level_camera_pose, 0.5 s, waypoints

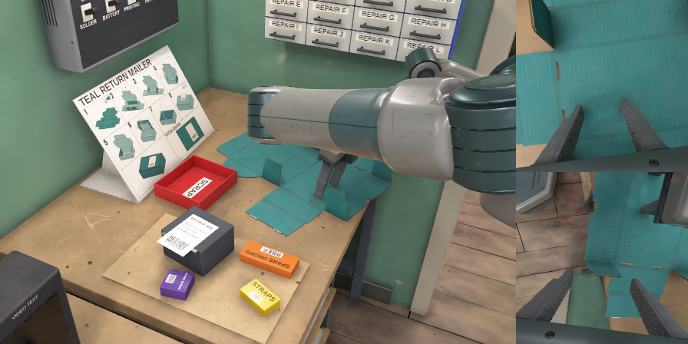R 368 695 1143, -9 98 16, -74 -18 64, 92. L 196 777 1080, -16 98 13, 66 0 75, 60. Base. Camera 794, 1 56 83, 100 -2 0
R592674536491598516426482564092 L549694520484598513566500575060 B500500500

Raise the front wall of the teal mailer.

R590684537497599513425489566083 L549698520484598513566500575060
